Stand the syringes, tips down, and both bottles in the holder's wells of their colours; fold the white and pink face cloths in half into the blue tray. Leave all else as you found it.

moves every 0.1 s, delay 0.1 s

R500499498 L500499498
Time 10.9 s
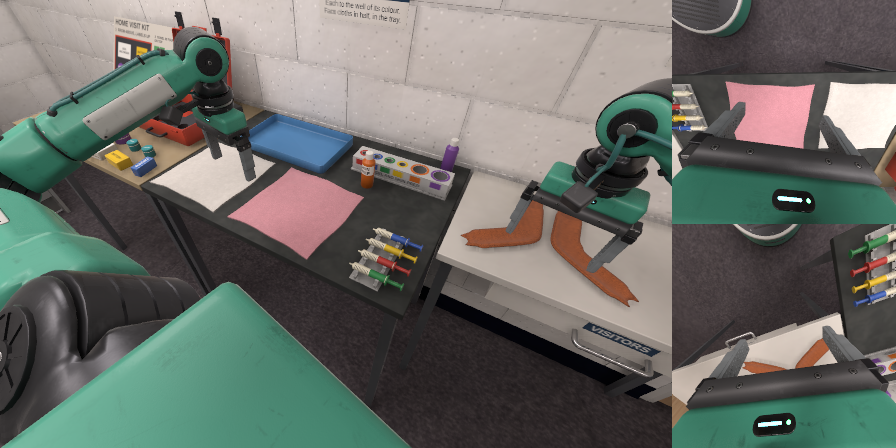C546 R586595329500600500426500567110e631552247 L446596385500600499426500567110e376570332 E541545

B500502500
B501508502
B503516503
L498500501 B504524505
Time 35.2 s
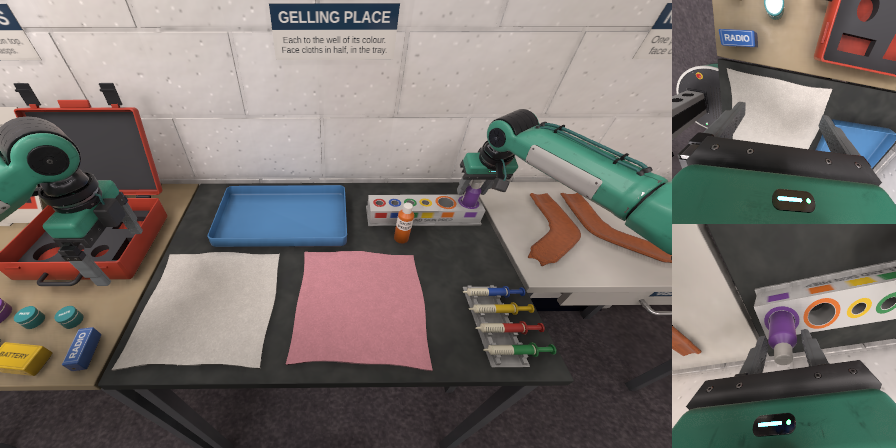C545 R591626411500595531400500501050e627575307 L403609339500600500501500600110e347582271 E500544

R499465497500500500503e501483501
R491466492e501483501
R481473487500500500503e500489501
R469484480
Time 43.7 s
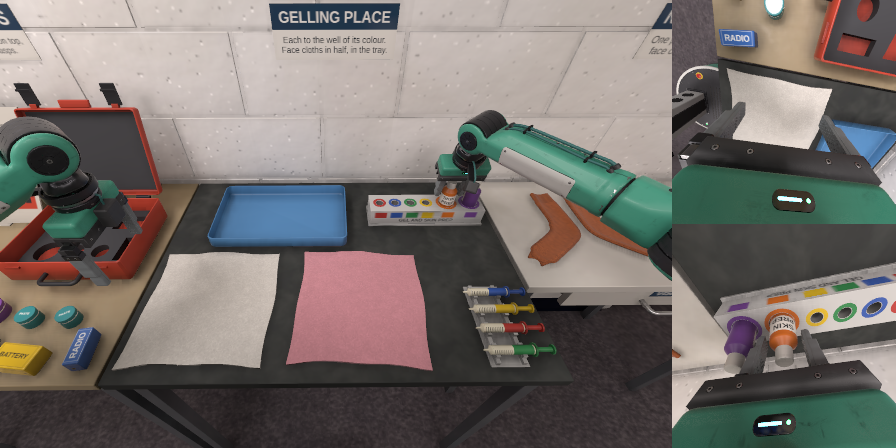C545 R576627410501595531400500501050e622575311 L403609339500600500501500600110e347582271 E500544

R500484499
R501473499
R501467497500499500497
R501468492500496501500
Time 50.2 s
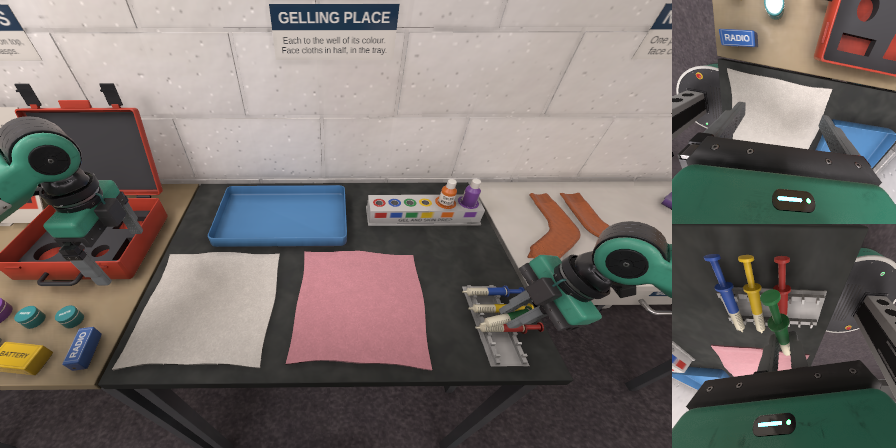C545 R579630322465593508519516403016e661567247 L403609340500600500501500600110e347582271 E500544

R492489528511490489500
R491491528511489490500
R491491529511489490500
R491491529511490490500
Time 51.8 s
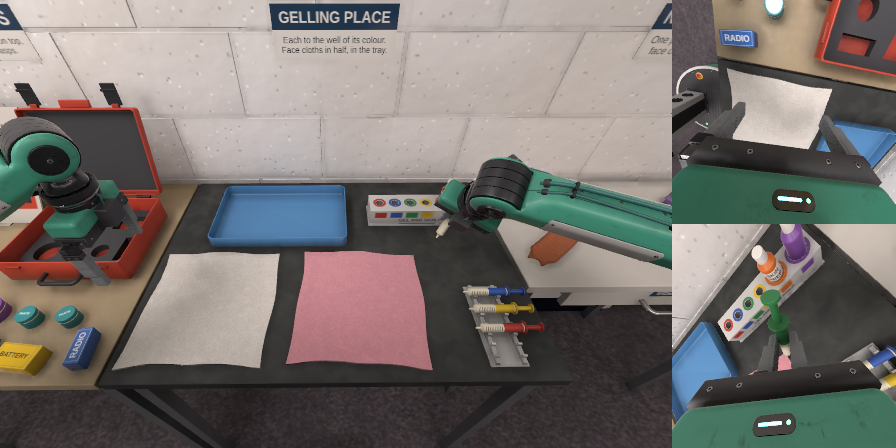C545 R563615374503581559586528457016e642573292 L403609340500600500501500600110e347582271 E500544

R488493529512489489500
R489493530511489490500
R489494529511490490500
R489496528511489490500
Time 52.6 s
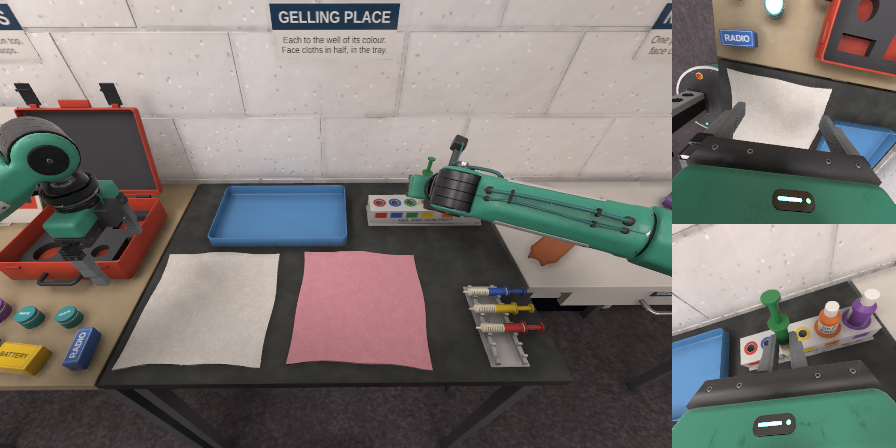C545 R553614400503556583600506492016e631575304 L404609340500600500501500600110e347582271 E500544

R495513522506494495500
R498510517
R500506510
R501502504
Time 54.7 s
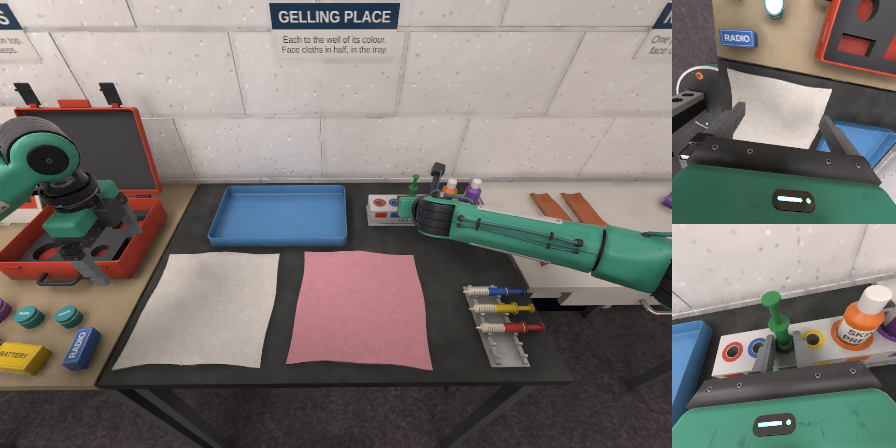C545 R552632409500550587600500500027e625584307 L404609340500600500501500600110e347582271 E500544

hold
hold
R500497494
R501494488
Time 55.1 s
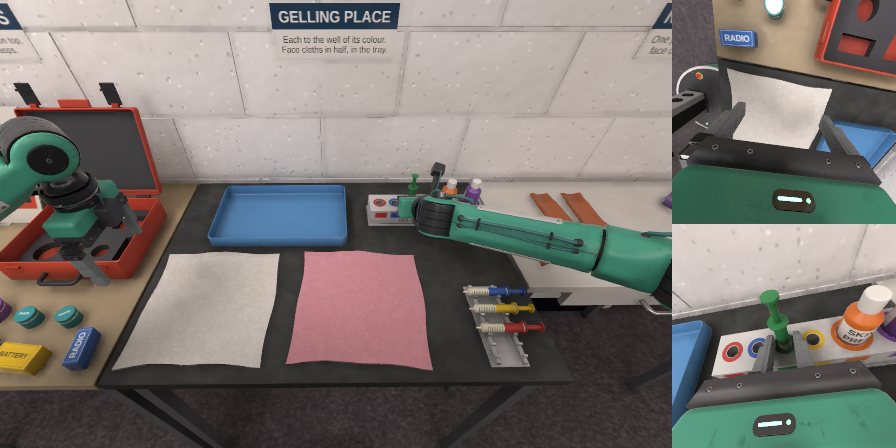C545 R552632409500550587600500500027e625584307 L404609340500600500501500600110e347582271 E500544

R503491480498502502500
R506491475496504504500
R509494473493506506500
R511498474491509509500
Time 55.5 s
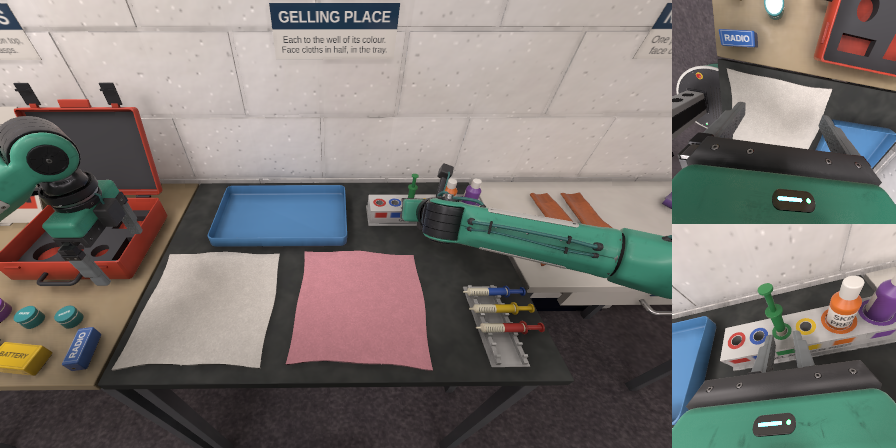C545 R553629400502554584600504496027e629583304 L404609340500600500501500600110e347582271 E500544

R513501474490511510500
R514503474489511511500
R514502474489511511500
R514502474488511511500
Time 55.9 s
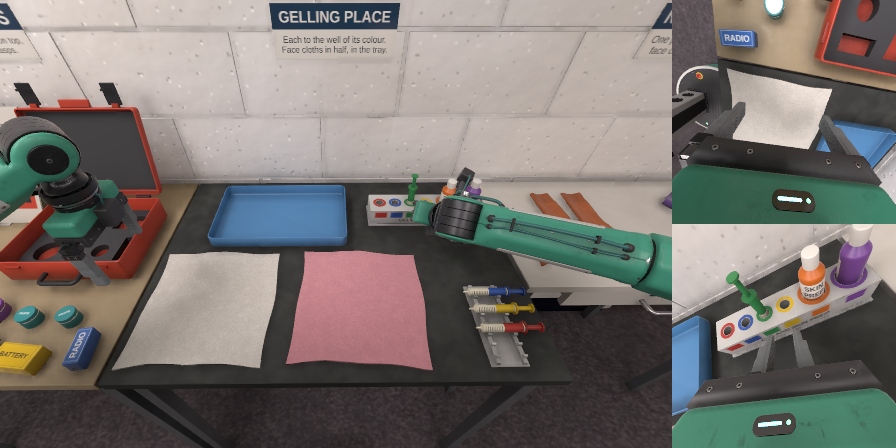C545 R559630389504566575596518479027e634582299 L403609340500600500501500600110e347582271 E500544

R513502474488511511500
R513502474489511511500
R513502473489511510500
R513502473489511510500
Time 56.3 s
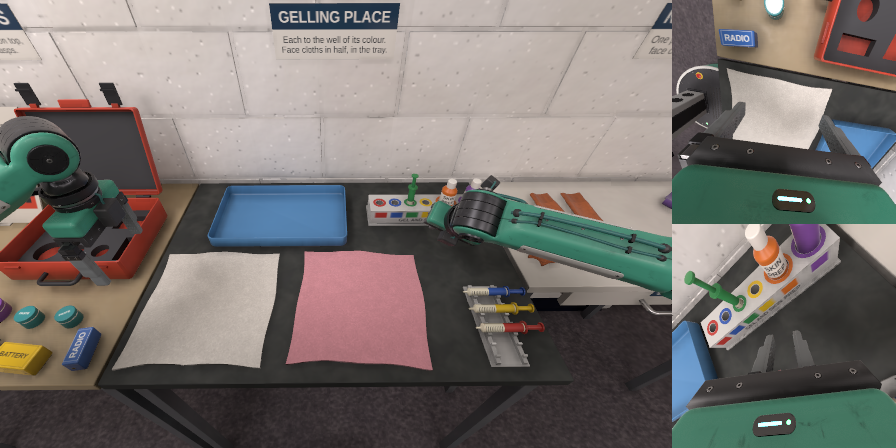C545 R564631378504578562587528460027e639581293 L403609340500600500501500600110e347582271 E500544

R513502473489511511500
R512502474488511511500
R512501474488511511500
R512501474489512511503
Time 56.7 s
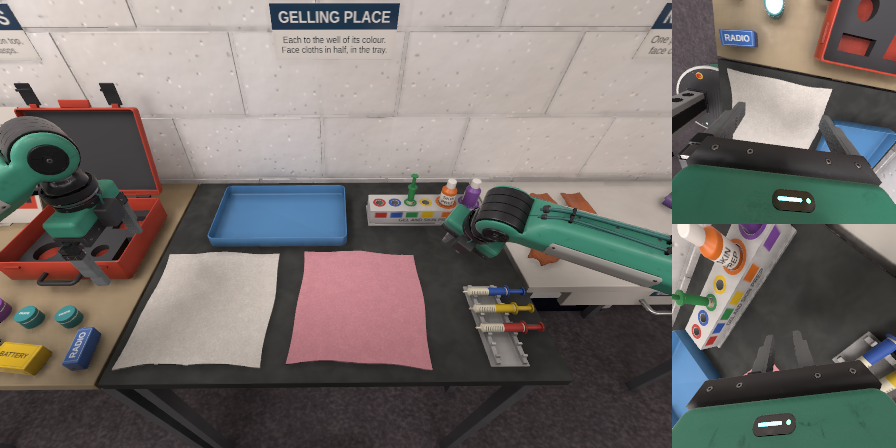C545 R569632367499588548574533441027e644580286 L403609340500600500501500600110e347582271 E500544

R512501473489512511500
R511501473489511511500
R511501473489510511500
R511501474488511511500e511492481
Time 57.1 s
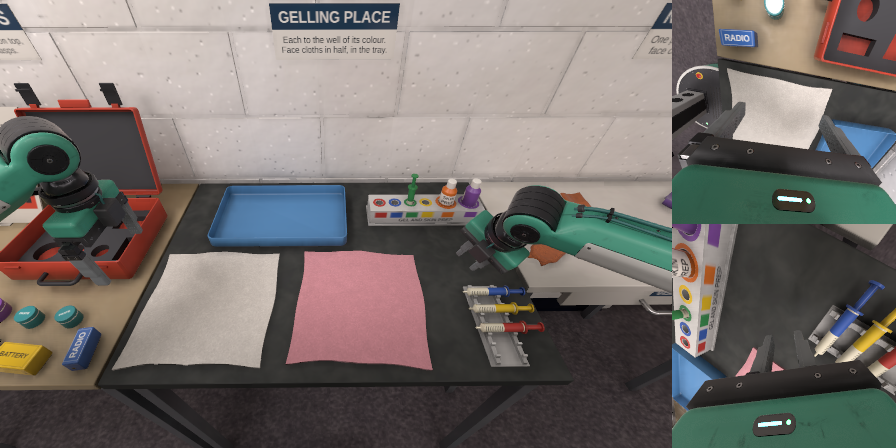C545 R574633356491594534557533425030e650578278 L403609340500600500501500600110e347582271 E500544

R511500474488511510500
R511500474489511510500
R511500473489511511500
R511500473489511511500
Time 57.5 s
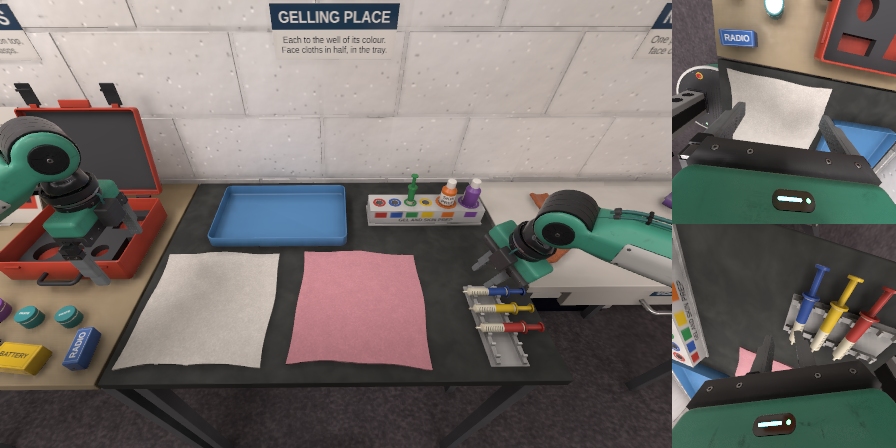C545 R579633343478596519536526410030e656574265 L403609340500600500501500600110e347582271 E500544

R511500474489511511500
R510500474488511511500
R510499474488511511500
R510499474489511511500
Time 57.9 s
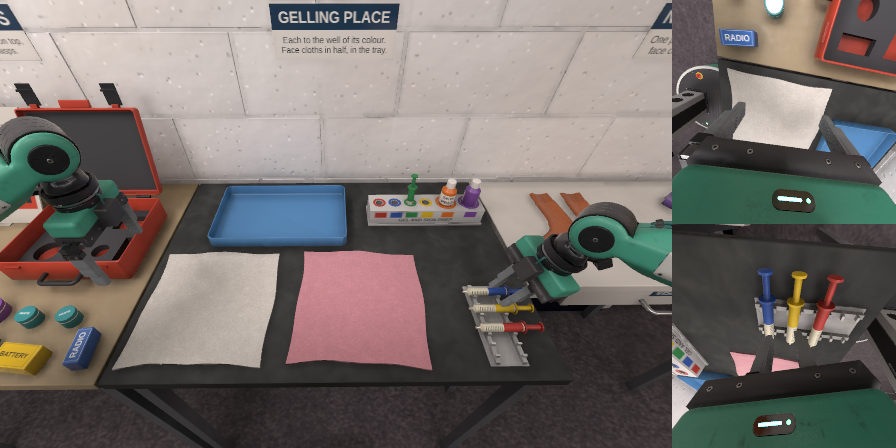C545 R583634334466594509519516403030e659571257 L403609340500600500501500600110e347582271 E500544

R510499476490510511500
R509499478490509510500
R507499483492507507500
R505499488495505504500
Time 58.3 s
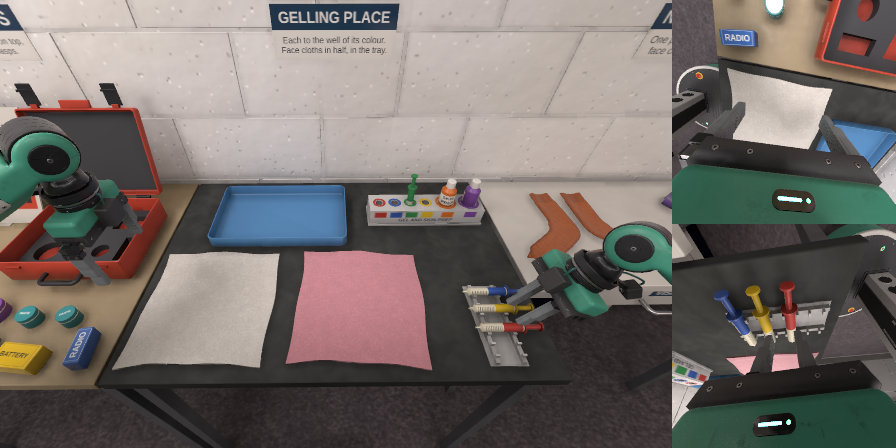C545 R587633324453588501503503400030e661567246 L403609340500600500501500600110e347582271 E500544

R502499494498503502500
hold
hold
hold
hold
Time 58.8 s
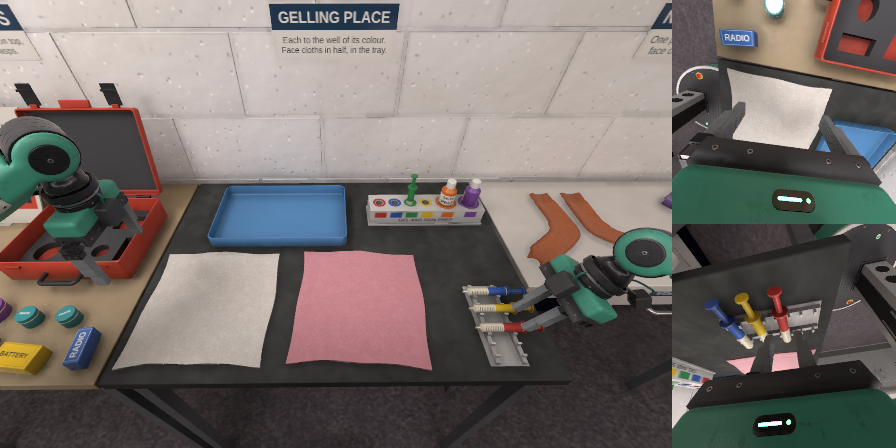C545 R588633322450587501499500400030e662565243 L403609340500600500501500600110e347582271 E500544

R498503499
R495508499
R492512499
R491515499
R491514499500500501500
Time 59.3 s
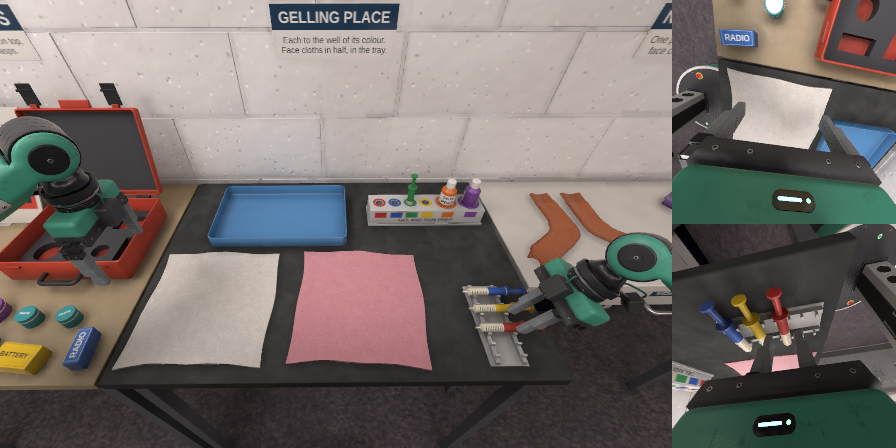C545 R586637322450587500499500400030e661567245 L403609340500600500501500600110e347582271 E500544

R493512499
R495508499500500500500
R496505499
R498502499
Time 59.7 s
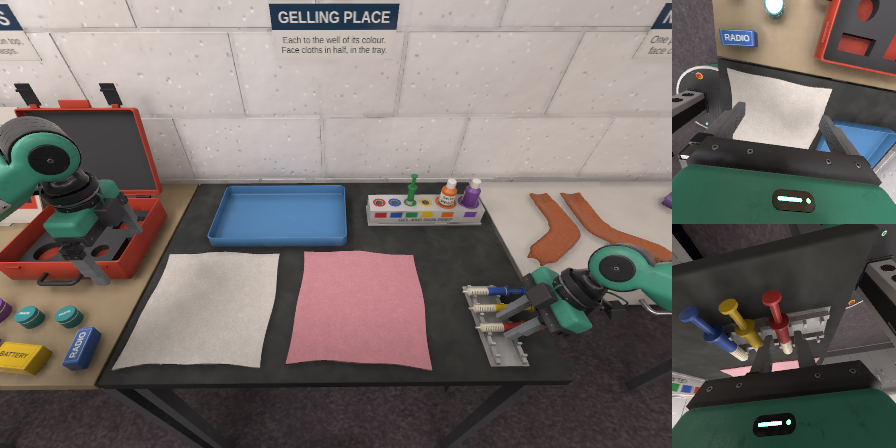C545 R583642322450586500499500400030e661569247 L403609340500600500501500600110e347582271 E500544

hold
hold
R500499499500500500495
hold
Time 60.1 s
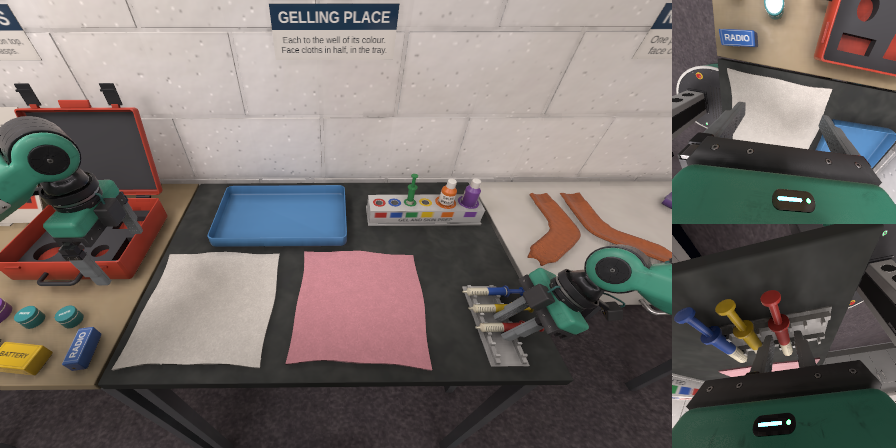C545 R582643322450587500499500400030e661570248 L403609340500600500501500600110e347582271 E500544

R500499499500500500495
hold
R500499499500500500495
hold
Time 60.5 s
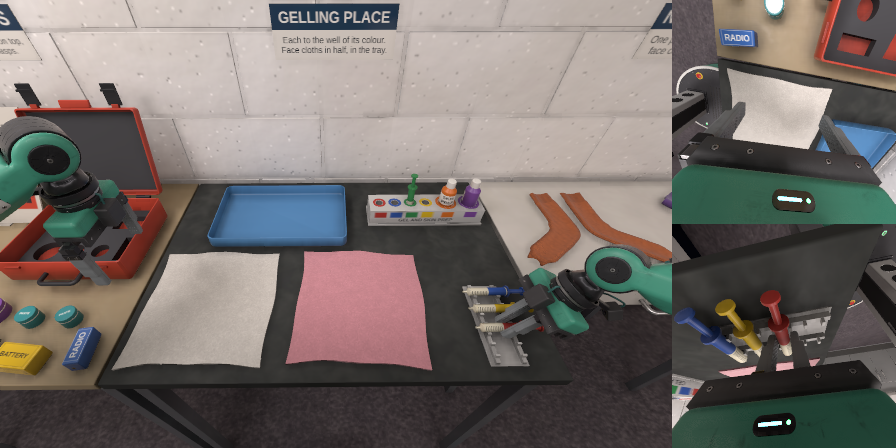C545 R582643322450587500499500400020e661570248 L403609340500600500501500600110e347582271 E500544

R500499499500500500495
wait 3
R499496500501499499500
R497492501502499499500
R492487502503497497500
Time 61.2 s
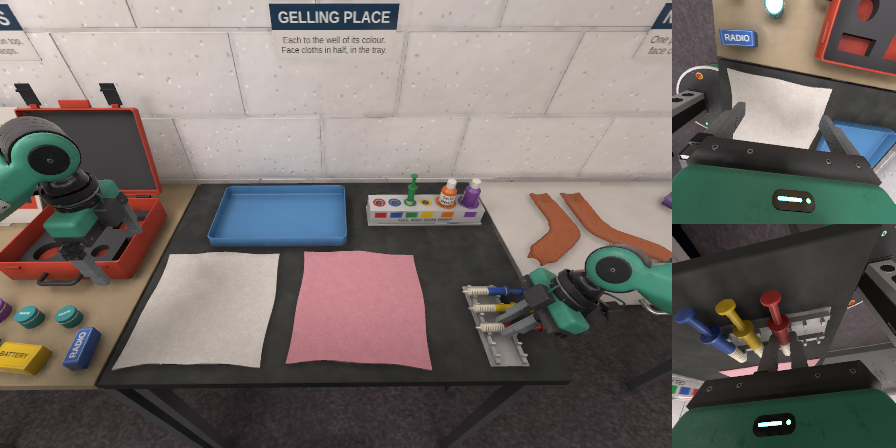C545 R582642322450587500500500400016e661570248 L403609340500600500501500600110e347582271 E500544

R487484504506494494500
R482485507508492492500
R479487510510490491500
R478489514511489490500e492506530
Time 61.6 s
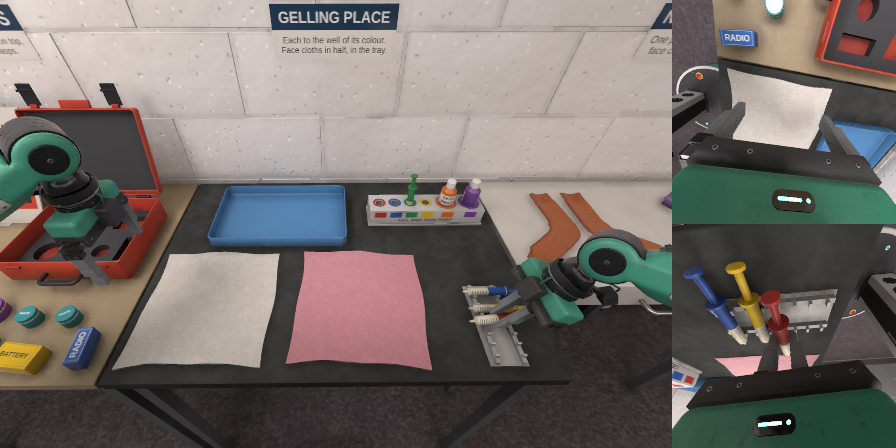C545 R576636325459591504510509401016e659572254 L403609340500600500501500600110e347582271 E500544

R479489518511489489500e490507534
R481491521511490489500
R482492523511490490500
R483492524511489490500
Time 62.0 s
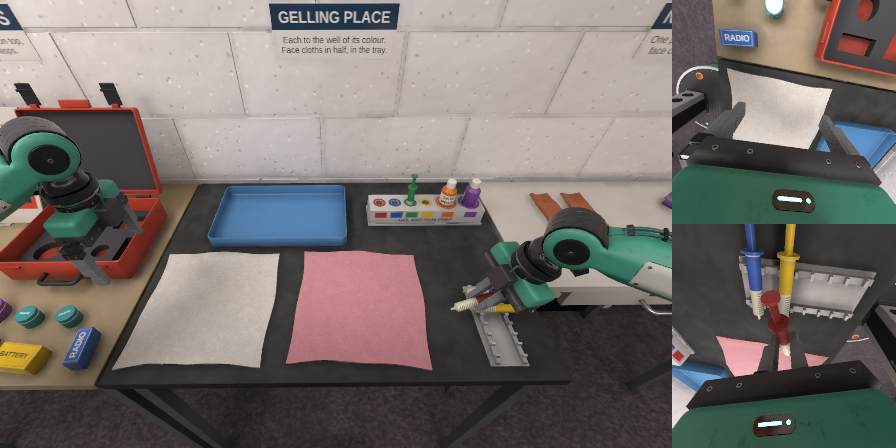C545 R568632332471595512526520406016e656574265 L403609340500600500501500600110e347582271 E500544

R483492525511489489500
R483493525511490489500
R483492525511490490500
R482491524511489490500
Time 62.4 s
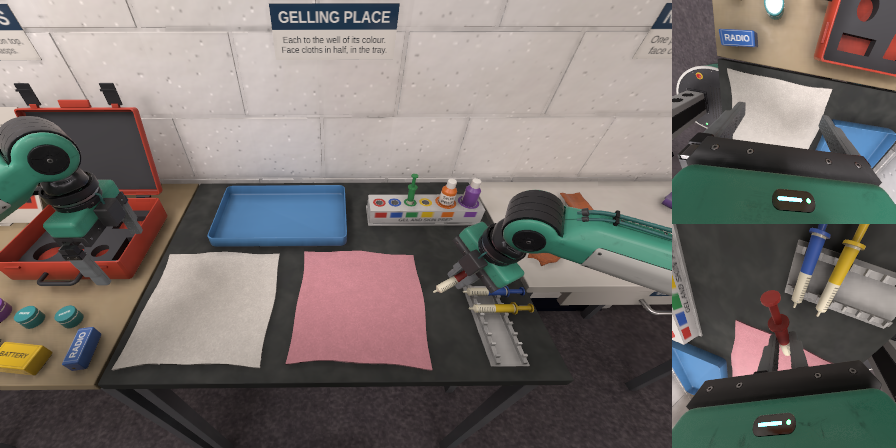C545 R561629343483596524544529415016e649577279 L403609340500600500501500600110e347582271 E500544

R483491524511489489500
R483492525511489489500
R483492526511490490500
R483492526511490490500e480496525
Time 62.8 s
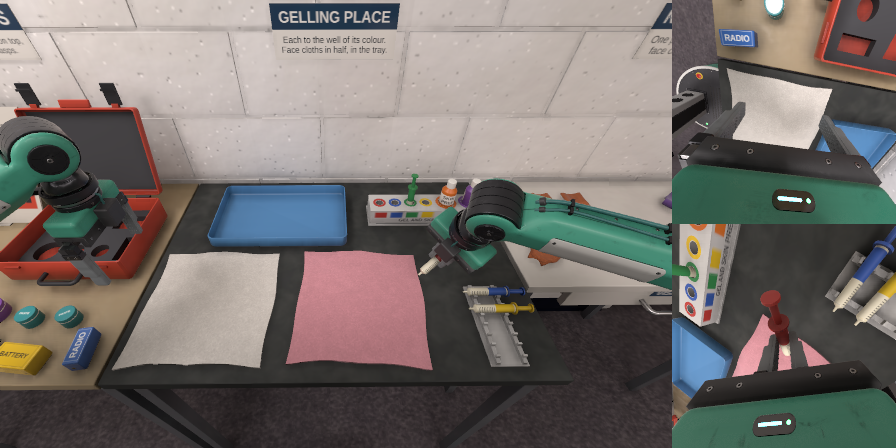C545 R554626354494593537562532429016e641578292 L403609340500600500501500600110e347582271 E500544

R483492526512489490500
R484492526512489489500
R484492526511489489500
R484492527511489490500
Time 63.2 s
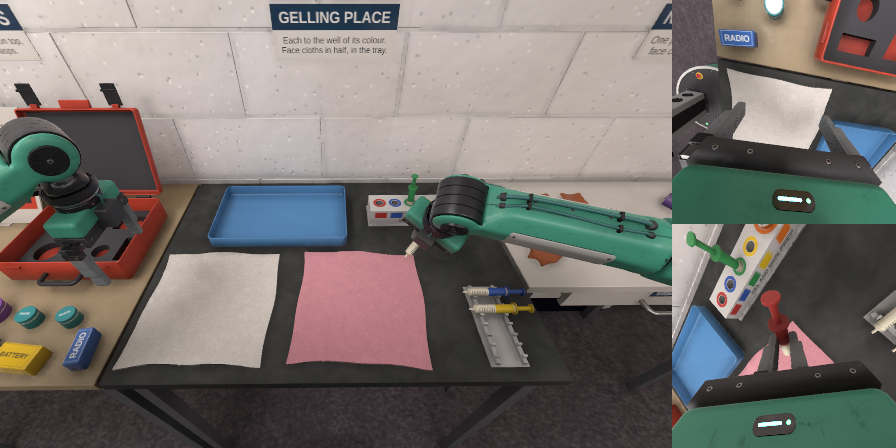C545 R546623366501586551577532445016e632577302 L404609340500600500501500600110e347582271 E500544

R484492527511489490500
R484492526511490490500
R484491526511490490500
R484491527511489490500
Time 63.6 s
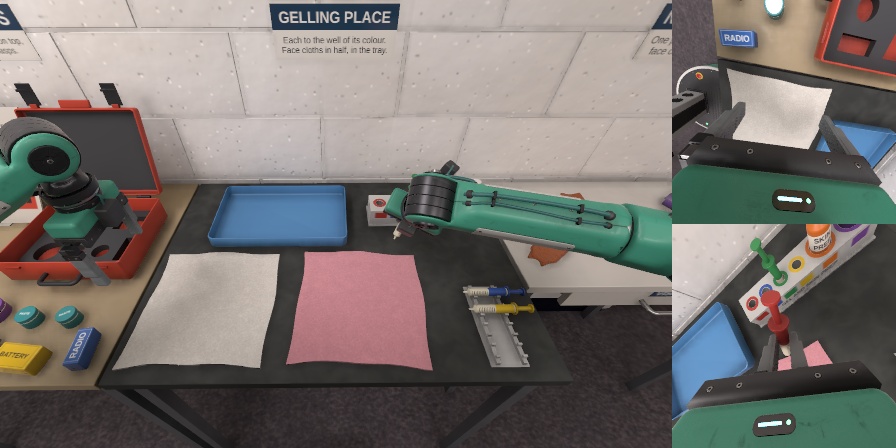C545 R539620378505576564589525463016e624576310 L404609340500600500501500600110e347582271 E500544

R484491527511489490500
R486494527511489490500
R490496528511489490500
R494498529511489490500
